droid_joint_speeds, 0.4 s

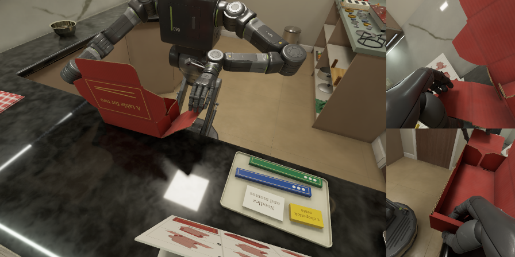R joints 58 27 -47 67 95 -94 -47, 476 -134 24, -39 4 -92, 9 100 0, 8, tips 17 36 123, 21 56 124, 4 62 123, -12 60 119, -27 88 109. L joints 63 62 -79 134 -5 -74 87, 495 224 139, 62 4 -78, -78 -5 -62, 62, tips 12 -8 124, 21 -84 126, 4 -84 125, -13 -87 122, -28 -87 109. Torso joints 291. Base. Camera 1055 417 621, -67 -23 -71, -37 93 4

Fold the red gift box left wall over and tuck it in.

[0.00, 0.00, 0.00, 0.01, 0.00, 0.00, 0.00, 1.00, 0.000, 0.000, 0.000, 0.001, -0.004, -0.001, 0.000, 0.000, 0.000, -0.002, 0.003, 0.000, 0.000, 0.000, 0.000, 0.23, -0.40, 0.06, -0.07, 0.51, -0.38, -0.20, 0.45, 0.000, -0.017, -0.001, 0.000, 0.010, 0.000, 0.000, 0.005, 0.000, 0.001, -0.004, 0.000, 0.002, 0.000, 0.000, 0.001, 0.000, 0.000, 0.000]
